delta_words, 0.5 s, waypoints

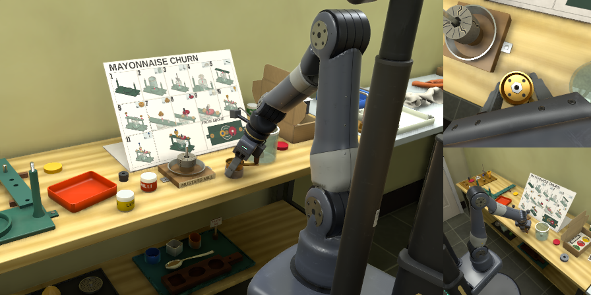R 64 604 1185, -41 90 15, 35 1 94, 53. Camera 625, 2 42 91, 100 -5 0

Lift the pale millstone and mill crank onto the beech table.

R ccw 1 open 20
